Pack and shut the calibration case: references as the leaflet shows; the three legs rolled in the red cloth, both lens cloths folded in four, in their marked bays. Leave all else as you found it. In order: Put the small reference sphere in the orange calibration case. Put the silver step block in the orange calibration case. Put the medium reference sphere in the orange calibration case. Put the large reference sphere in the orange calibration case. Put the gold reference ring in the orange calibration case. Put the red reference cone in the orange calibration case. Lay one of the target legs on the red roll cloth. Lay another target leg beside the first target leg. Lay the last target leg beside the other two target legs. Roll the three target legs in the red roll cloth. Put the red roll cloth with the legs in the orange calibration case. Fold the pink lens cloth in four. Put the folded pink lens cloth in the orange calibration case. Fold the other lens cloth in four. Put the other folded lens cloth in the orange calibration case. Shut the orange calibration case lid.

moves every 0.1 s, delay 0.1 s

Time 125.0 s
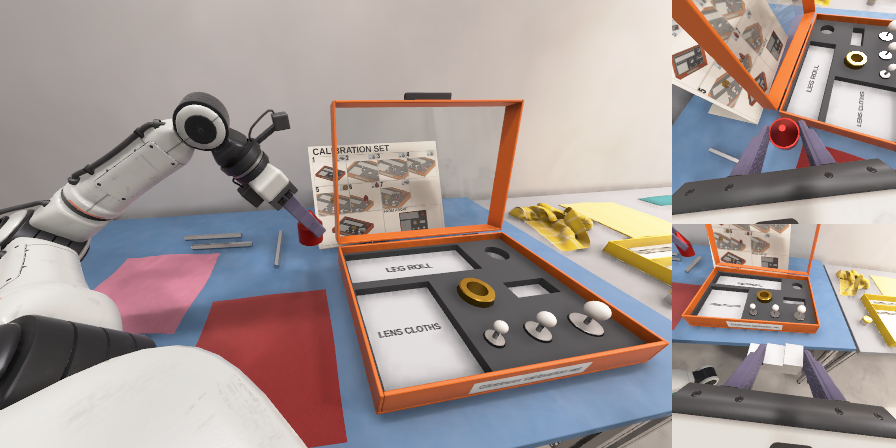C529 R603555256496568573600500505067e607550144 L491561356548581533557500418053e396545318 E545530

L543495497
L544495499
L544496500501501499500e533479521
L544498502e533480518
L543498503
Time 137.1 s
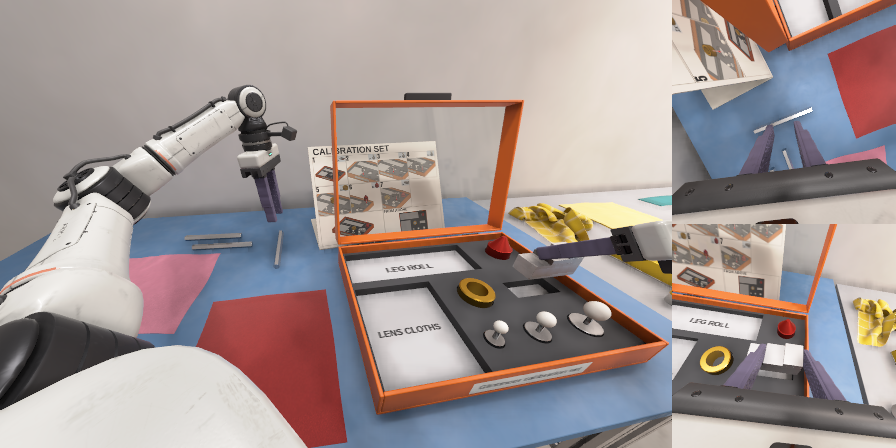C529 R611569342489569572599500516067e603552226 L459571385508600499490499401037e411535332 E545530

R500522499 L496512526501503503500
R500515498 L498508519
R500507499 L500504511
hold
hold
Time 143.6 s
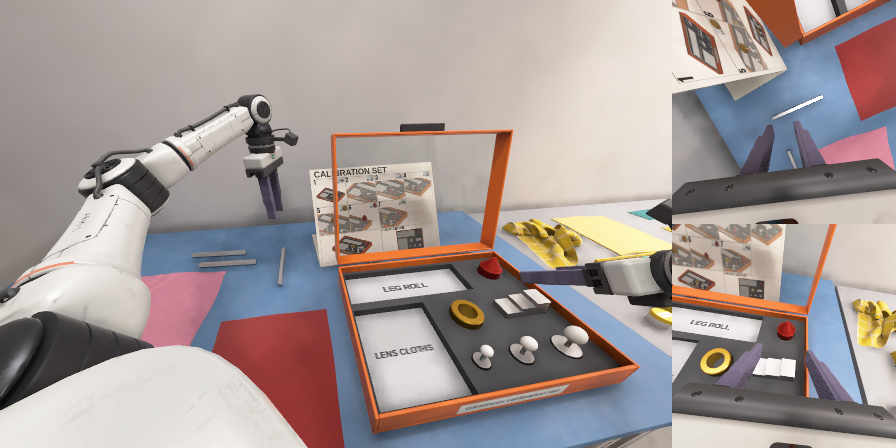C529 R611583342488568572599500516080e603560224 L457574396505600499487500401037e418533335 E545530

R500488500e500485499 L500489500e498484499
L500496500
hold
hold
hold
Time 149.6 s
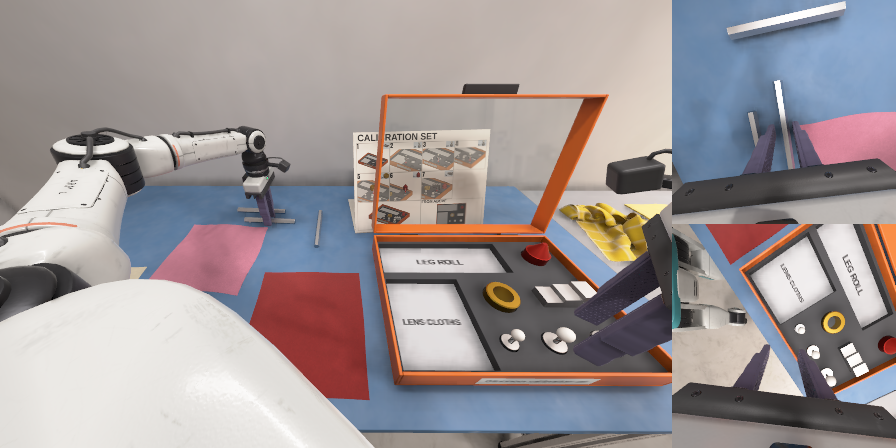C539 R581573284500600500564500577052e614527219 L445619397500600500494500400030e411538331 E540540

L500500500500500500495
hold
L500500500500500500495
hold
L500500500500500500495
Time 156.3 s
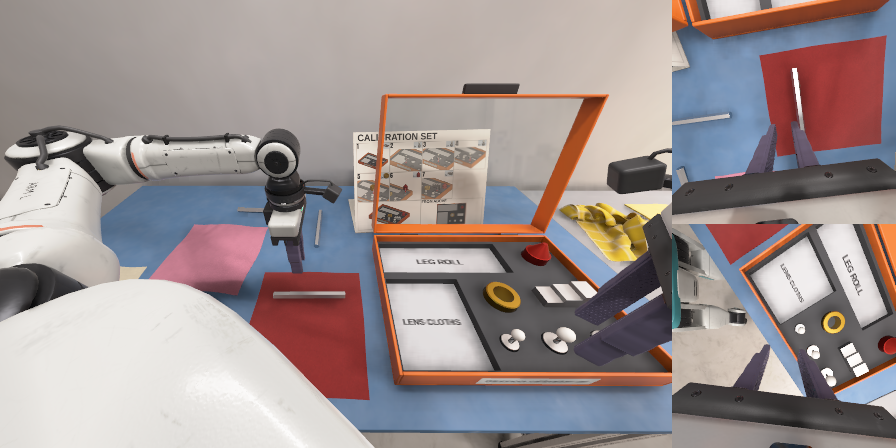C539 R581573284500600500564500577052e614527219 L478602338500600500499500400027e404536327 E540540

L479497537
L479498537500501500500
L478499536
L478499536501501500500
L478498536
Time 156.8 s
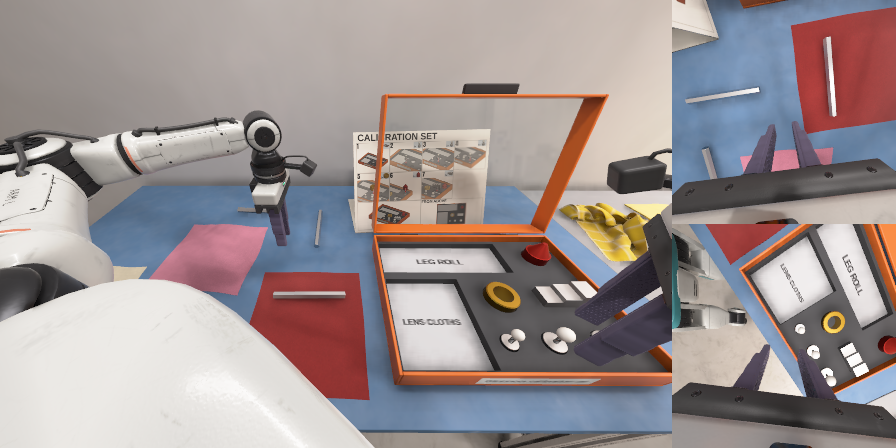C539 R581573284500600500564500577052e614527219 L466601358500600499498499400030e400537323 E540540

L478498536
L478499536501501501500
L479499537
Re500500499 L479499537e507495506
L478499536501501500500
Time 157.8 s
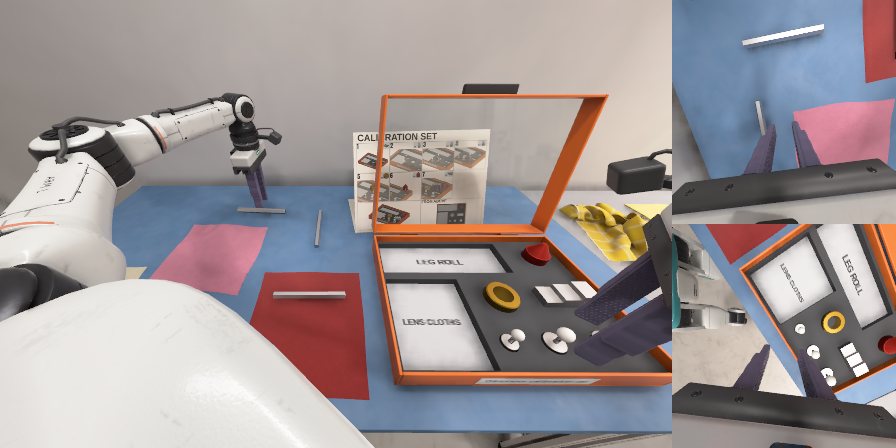C539 R581573284500600500564500577052e614527219 L441600399501600499495499400030e409535330 E540540

L486516528
L490523520
L494522514
L496517510
L498511505501500501500
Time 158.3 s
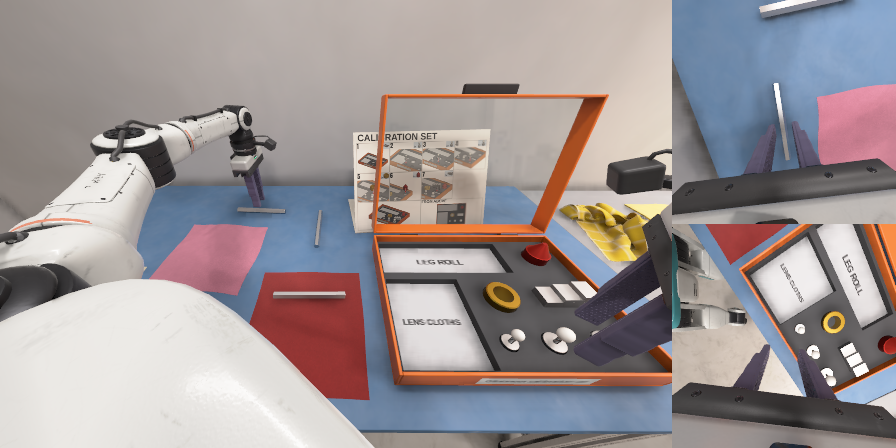C539 R581573284500600500564500577052e614527219 L435610410501600499494499400030e421538337 E540540

L500507502
L501508501
L501510500
L500511500
L499510500
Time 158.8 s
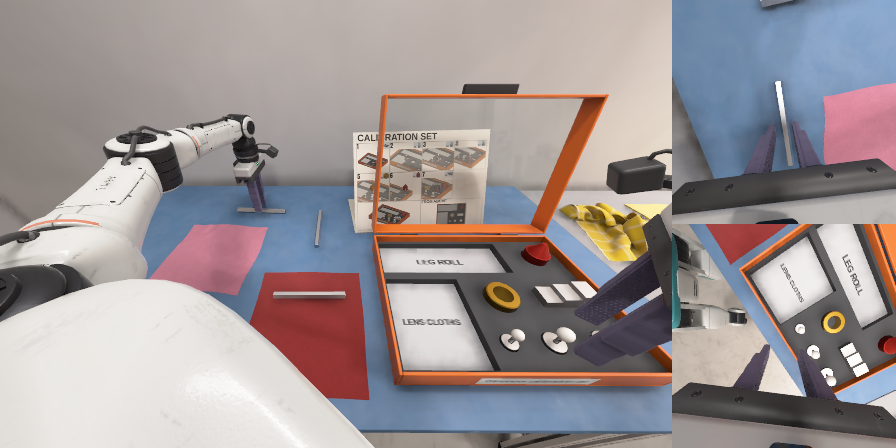C539 R581573284500600500564500577052e614527219 L435615411500600500494500400030e423540337 E540540

L500508500
L500506500
L500503500
L500501500
hold
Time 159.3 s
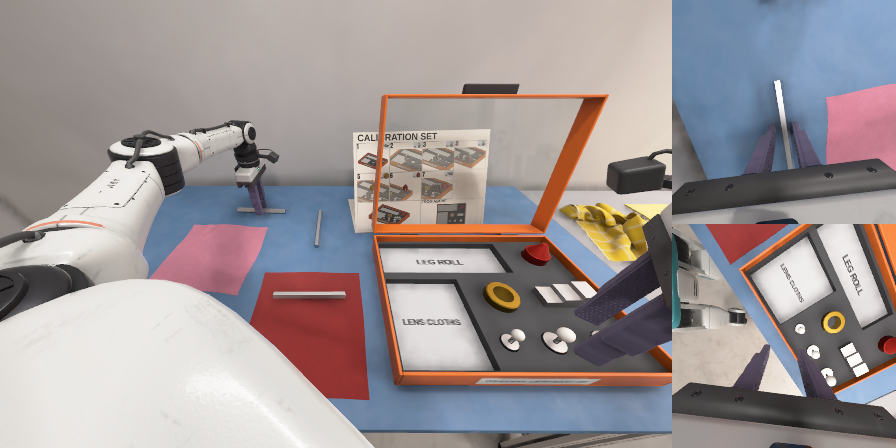C539 R581573284500600500564500577052e614527219 L435619411500600500494500400030e424542337 E540540

hold
L500500500500500500495
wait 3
L500500500500500500495
hold
L500500500500500500495
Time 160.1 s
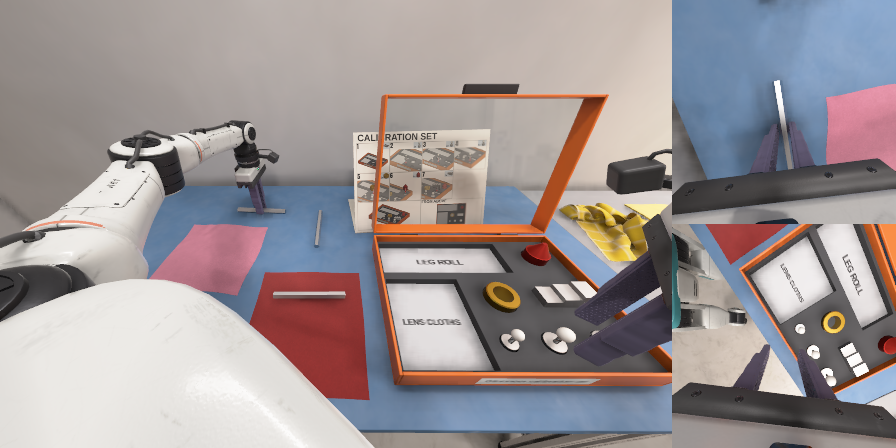C539 R581573284500600500564500577052e614527219 L435619411500600500494500400020e424542337 E540540

hold
L500500500500500500495
hold
L500500500500500500495
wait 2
L500493498
L500485495
L501476492e484487494
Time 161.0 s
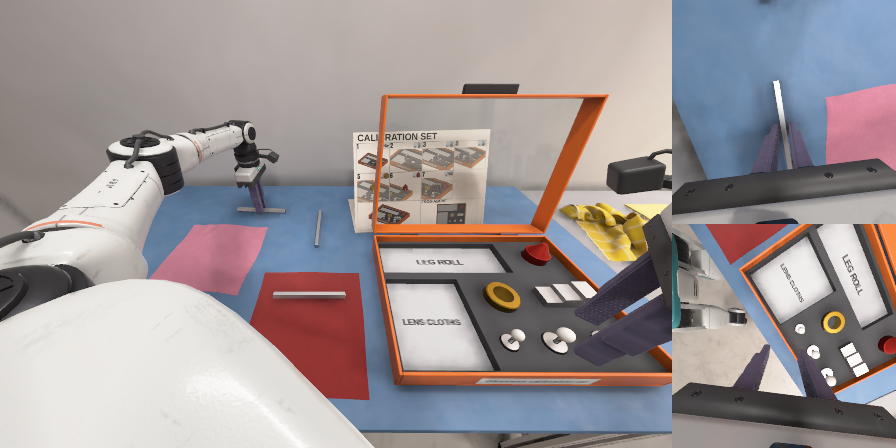C539 R581573284500600500564500577052e614527219 L435618411500600500494500400017e423541337 E540540

L502471487e481486491
L508475477e475490486
L515482468
L519488463499499500500
L520492462
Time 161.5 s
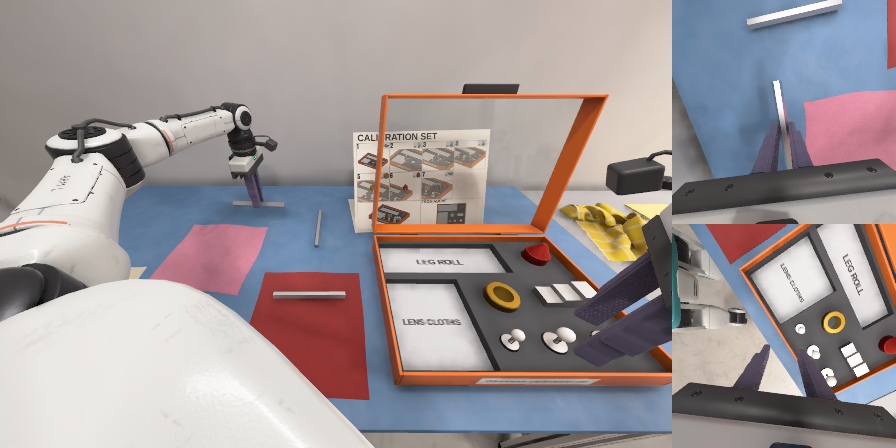C539 R581574284500600500564500577052e614527219 L438605401499600501494501400017e410536331 E540540

L521495462
L522496462499499499500
L522497462
L522498462
L522498462
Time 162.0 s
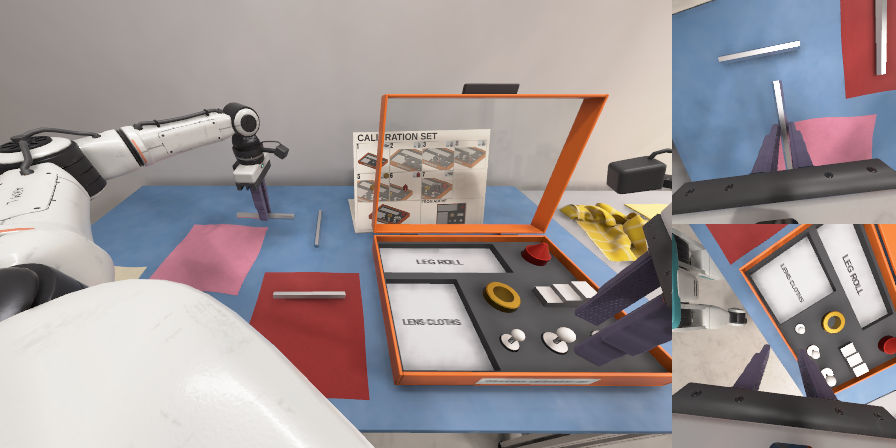C539 R581573284500600500564500577052e614527219 L449602382500600501496501400017e400537323 E540540

L522497462499499500500
L523498462
L522498462499499499500
L522498462498499499500
L522498462498499500500
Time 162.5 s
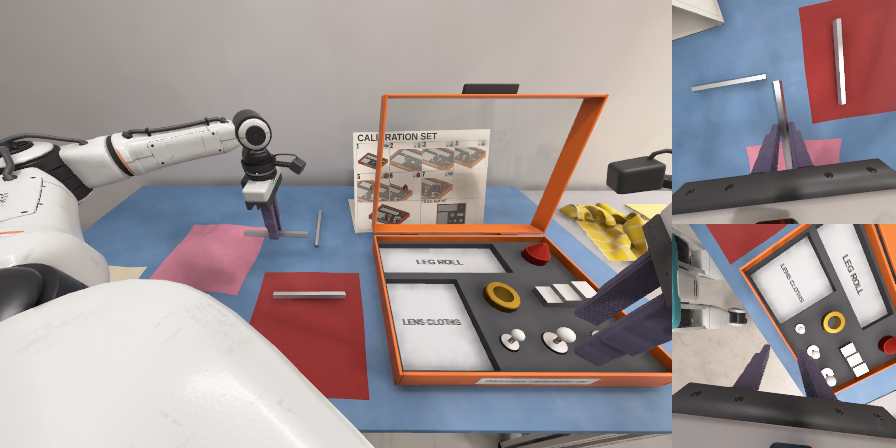C539 R581573284500600500564500577052e614527219 L462601359500600501497501400017e397537321 E540540

L522498462499499500500
L522499462
L522499462
Re500500499 L521500463499499500500e512494511
L521502463
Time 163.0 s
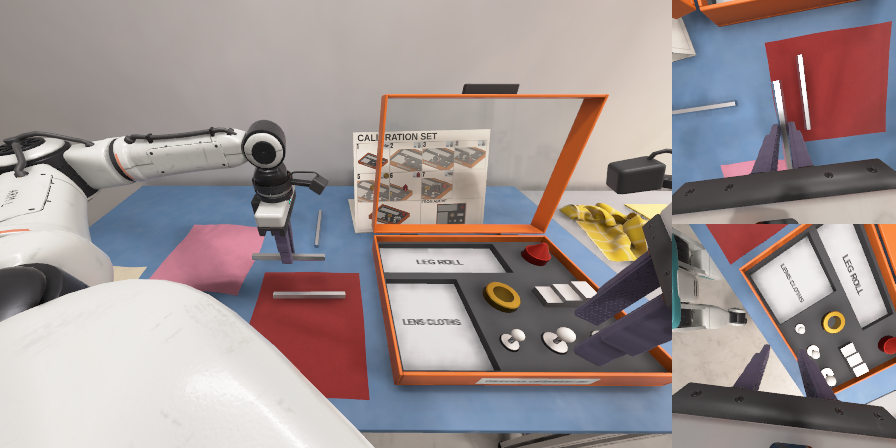C539 R581573284500600500564500577052e614527219 L474600338500600501499501400017e400537324 E540540

L521505464
L517514470
L511520478
L507520486
L504516492
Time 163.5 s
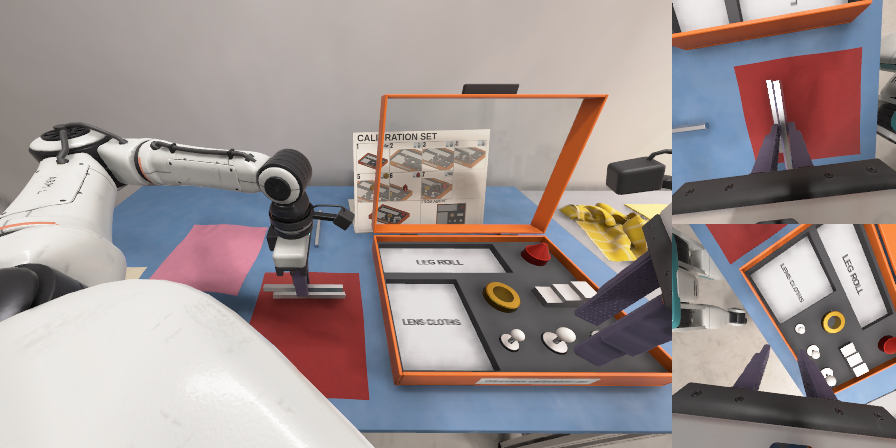C539 R581574284500600500564500577052e614527219 L483606321499600500500500400017e409536330 E540540

L502511496
L501508499
L500508500
L500510500
L500512500
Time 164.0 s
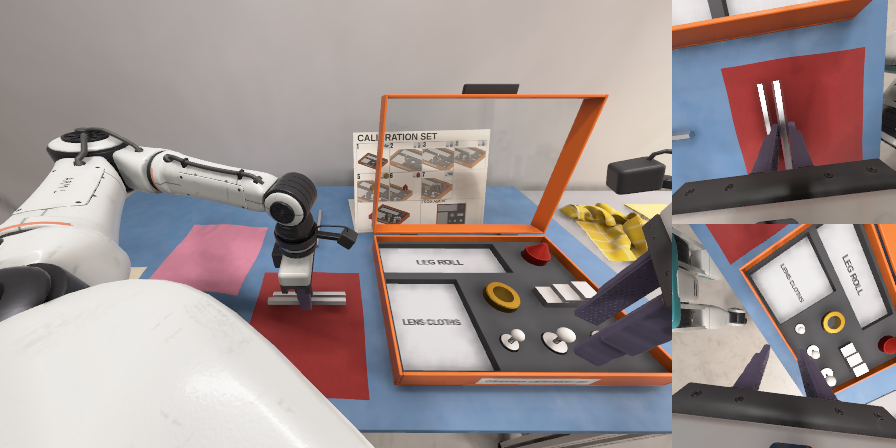C539 R581574284500600500564500577052e614527219 L485612319500600500500500400017e411537331 E540540

L500511500
L500509500
L500506500
L500503500
hold
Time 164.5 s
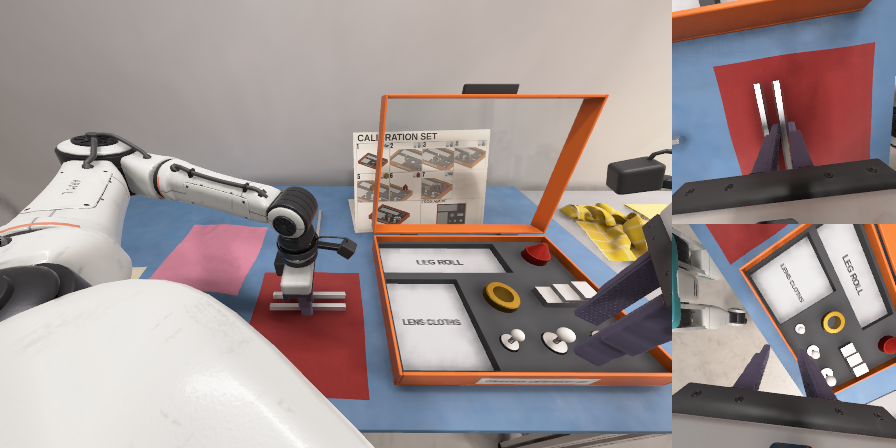C539 R581574284500600500564500577052e614527219 L485618319500600500500500400017e412539332 E540540

hold
hold
L500500500500500500510
L500500500500500500505
hold
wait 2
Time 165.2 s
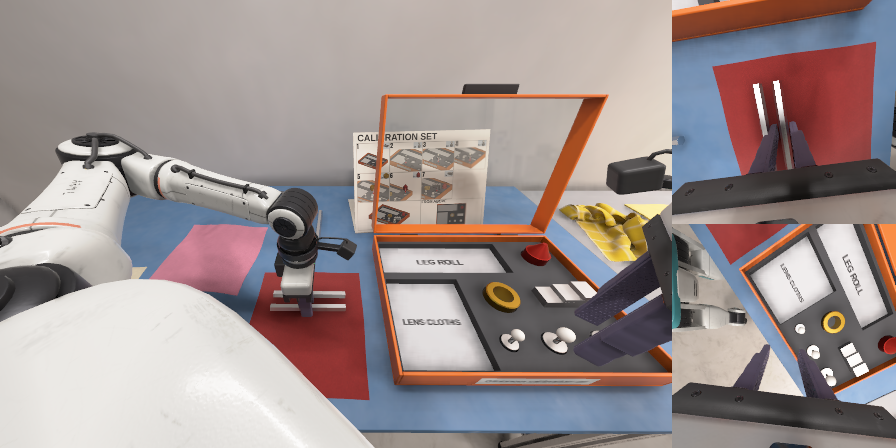C539 R581574284500600500564500577052e614527219 L485618319500600500500500400022e412539332 E540540

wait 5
L500498500
L500495500
L500493500
L500492500
L500491501
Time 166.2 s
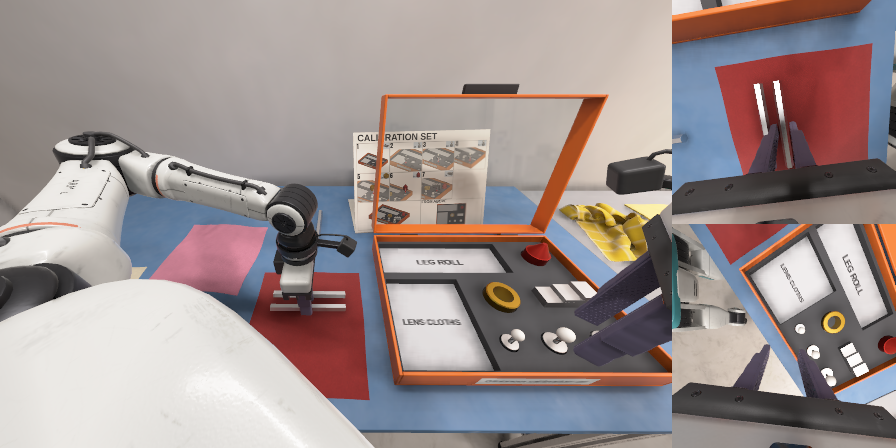C539 R581574284500600500564500577052e614527219 L485616318500600500500500400022e412539332 E540540

L500491500
L500493500
L500493501
L500489502
L500485504500499500504
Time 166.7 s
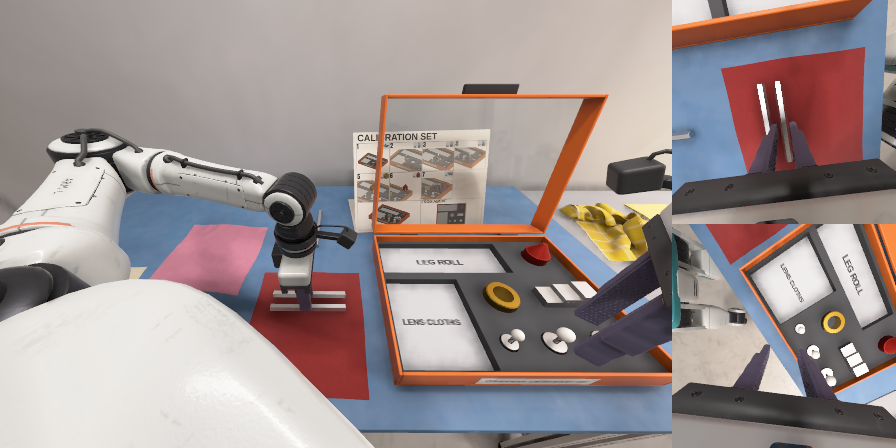C539 R581574284500600500564500577052e614527219 L485611319500600500500500400022e411538331 E540540

L500480508500497500500
L500477514500494500505
L500483520500488500500
L500491525500484500500e498495498
L501496527500483500500
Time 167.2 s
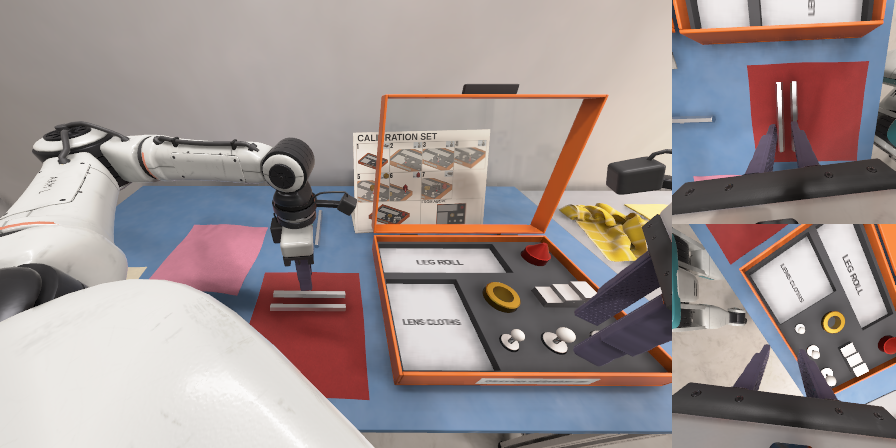C539 R581573284500600500564500577052e614527219 L485601326500600500514500401027e410535330 E540540

L501497527500482500500
L500498526500482501500
L500499525501482501500
L501499526501482500503
L501499526501483500500
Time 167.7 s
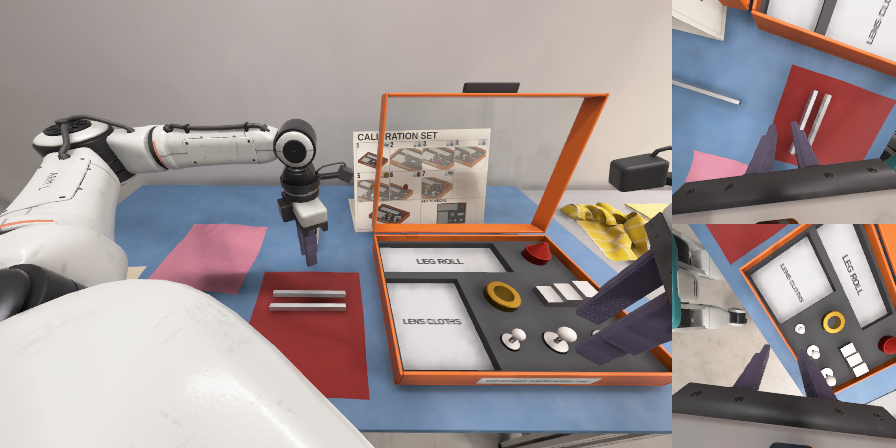C539 R581573284500600500564500577052e614527219 L485600341500600500546500411027e411534331 E540540

L500499525500483500500
L500499525500482500504
L501499526501482500500
L501499526501482500500
L500500525501482500500
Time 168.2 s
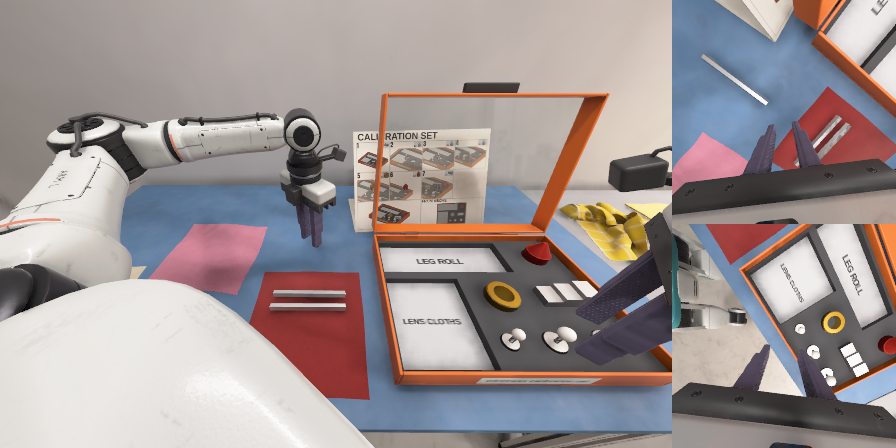C539 R581573284500600500564500577052e614527219 L485599355500600500574500432031e413534333 E540540

L500500525501483500500
L501499526500483499500
L501499526500482499503e509494504
L500500526501482500500e511494505
L500500526501483500500e511498505
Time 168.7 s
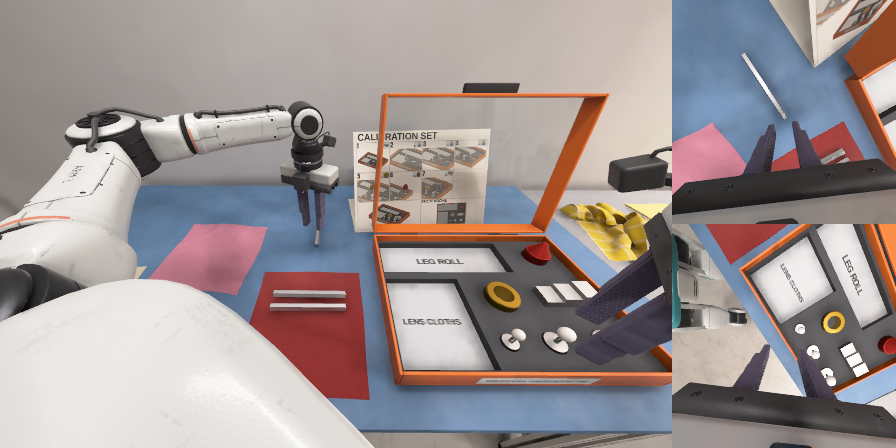C539 R581573284500600500564500577052e614527219 L485599369500600499592500461031e418533335 E540540

L501502526501483500500
L501502527501483500500
L501505526501484500500
L501509523500486500500
L501512518500490500500
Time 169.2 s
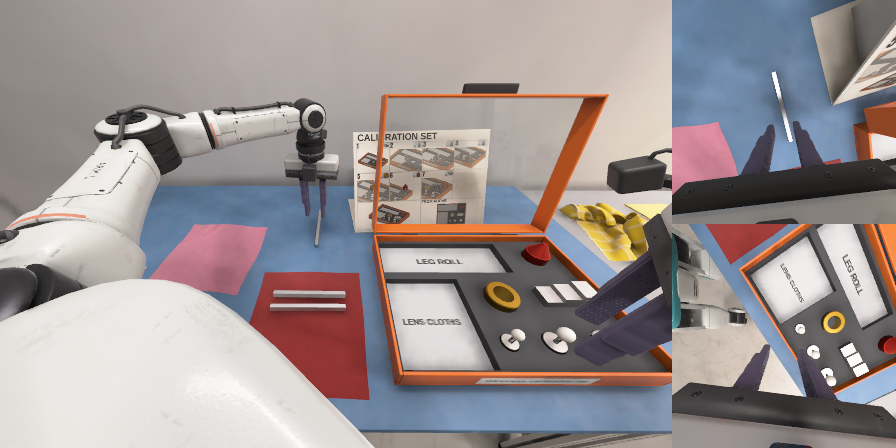C539 R581573284500600500564500577052e614527219 L486600382500600500599500489034e425533338 E540540

L501512514501494500500
L500507507
L500502502
hold
hold
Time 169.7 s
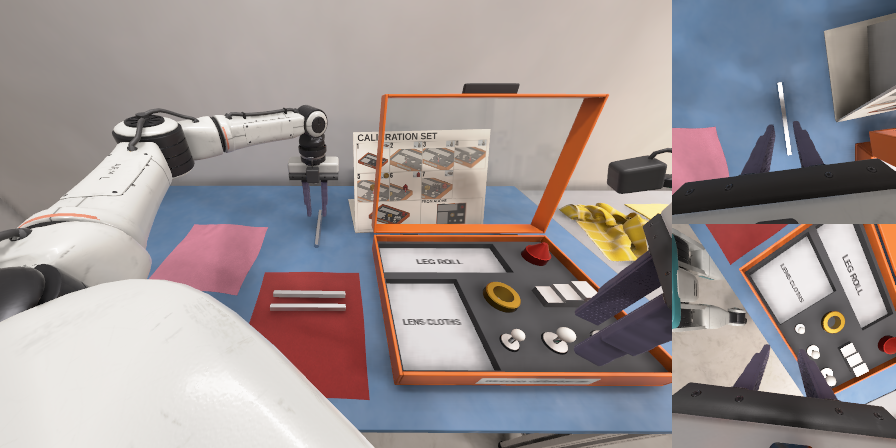C539 R581573284500600500564500577052e614527219 L486605389500600500600500500034e429534339 E540540

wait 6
L500503500
L500507500
L500511500
L501513500
L501516499
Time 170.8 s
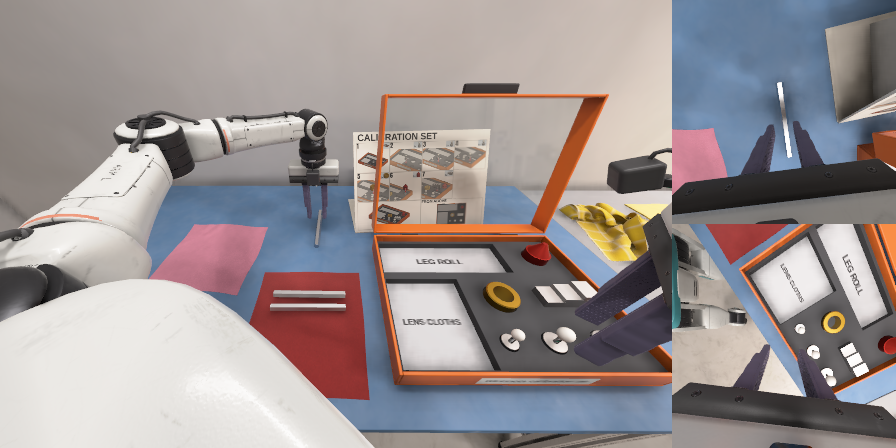C539 R581573284500600500564500577052e614527219 L486608388500600500600500500034e429535339 E540540

L501517499500501500500
L501516500
L501514500500500500497
L500511500500500500497
L500508500
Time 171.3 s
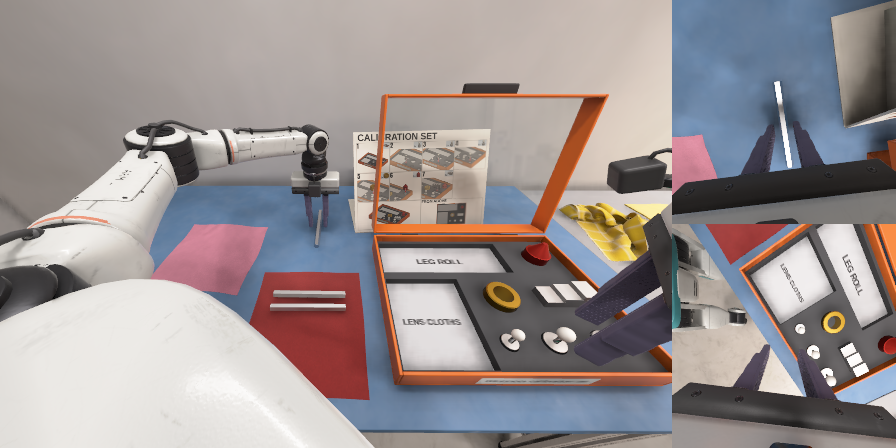C539 R581573284500600500564500577052e614527219 L487616388500600500600500499034e430538340 E540540

hold
hold
L500500500
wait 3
L500500500500500500495
hold
hold
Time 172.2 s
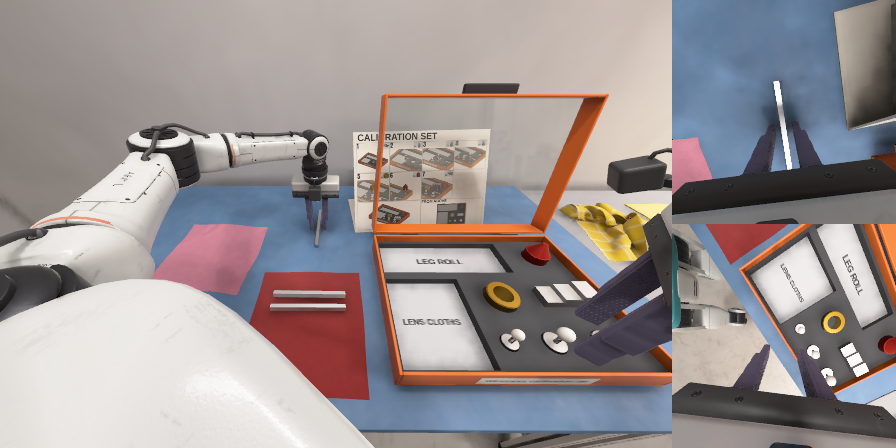C539 R581573284500600500564500577052e614527219 L487618388500600500600500499031e431539340 E540540

hold
L500500500500500500495
hold
L500500500500500500495
hold
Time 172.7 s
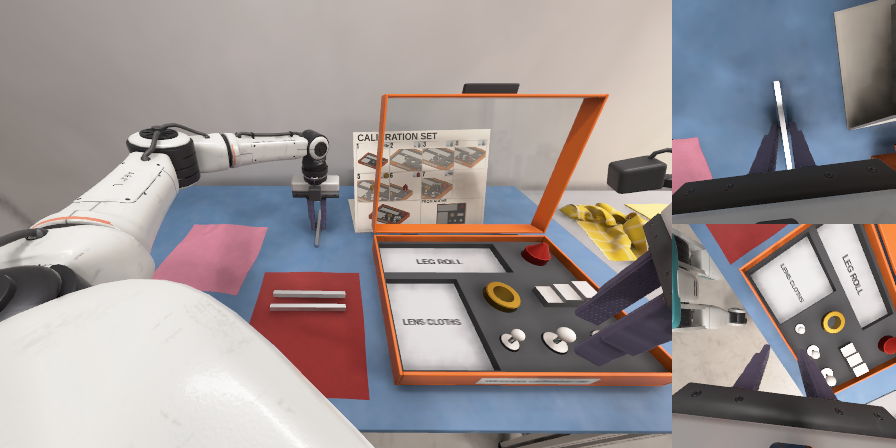C539 R581573284500600500564500577052e614527219 L487618388500600500600500499021e431539340 E540540

L500500500500500500495
hold
L500500500500500500495
hold
L500500500500500500504
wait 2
L500492498
L500484495
L500475492500502500500e493488497
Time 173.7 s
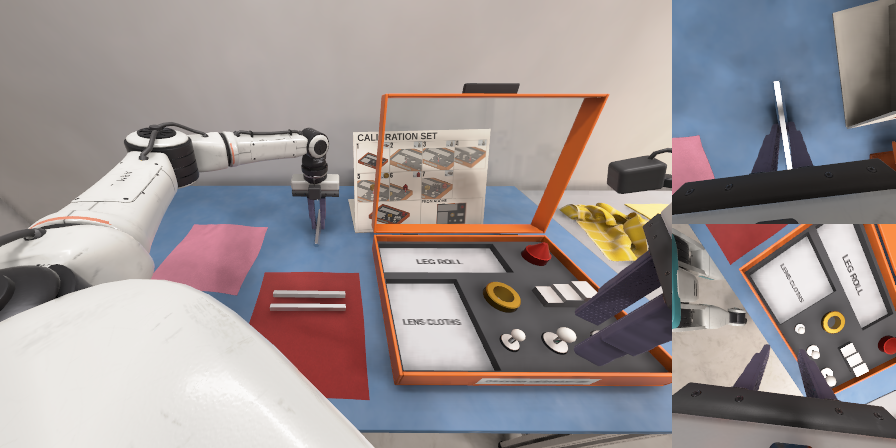C539 R581573284500600500564500577052e614527219 L487616388500600500600500499017e430539340 E540540

L499471488500504500500
L499475481500509500500
L498483476499515500500
L497489475499517500500
L497493475499517500500
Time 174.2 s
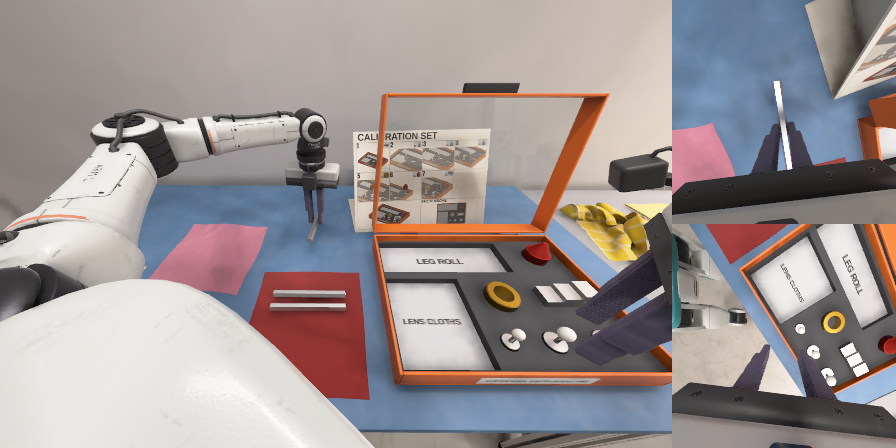C539 R581573284500600500564500577052e614527219 L486604378500600501598500481017e424534337 E540540

L498495476500518500500
L498496476500518500500
L497496476499518501500
L497496476499518501500
L498497477499517500500
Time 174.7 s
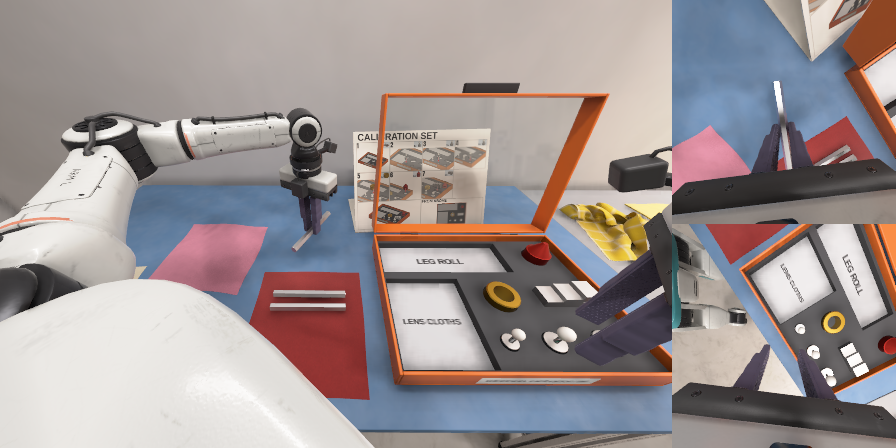C539 R581573284500600500564500577052e614527219 L485601365500600500586500449017e416534334 E540540

L498497477499517500500
L498497476500518500500
L498497476500518500500
L498497476499518500500
L499498476499518500500e494497496
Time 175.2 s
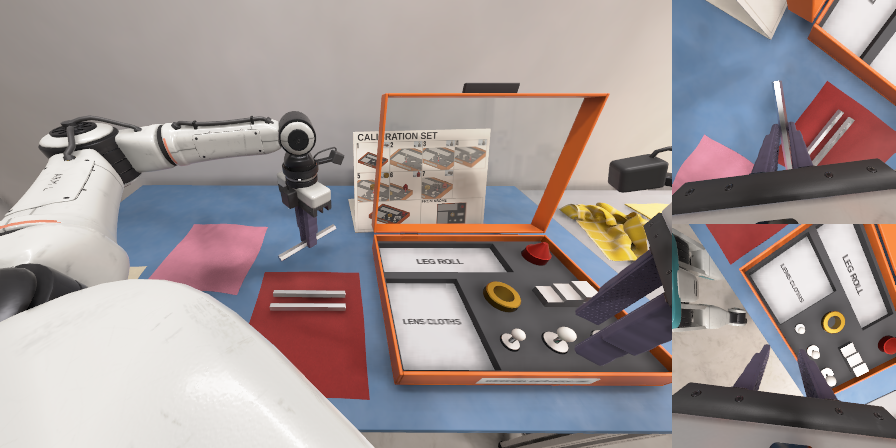C539 R581573284500600500564500577052e614527219 L483600352500600501564500423017e411534331 E540540

L499500475500517500500
L500501475500517500500
L501504475499518500500
L502505474499518500500
L502506474500517500500
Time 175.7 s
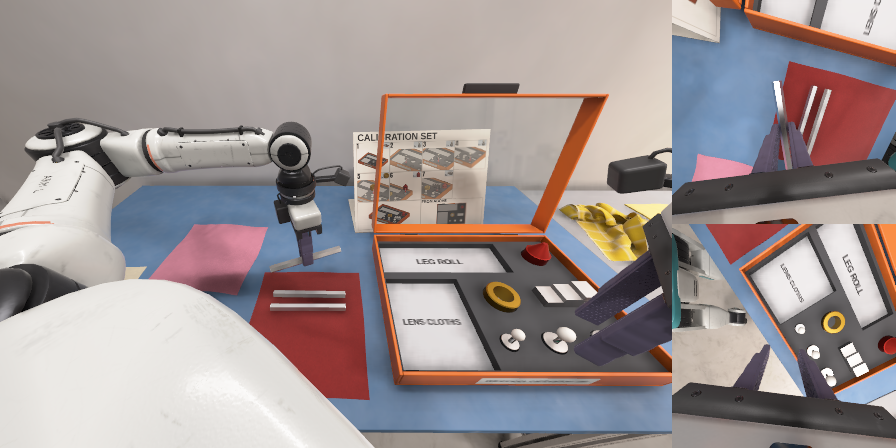C539 R581573284500600500564500577052e614527219 L483601338500600500534500406017e409534330 E540540

L502506475500517500500
L503506476499516500500
L503506478499514500500
L501505483500511500500
L501504489500508500500
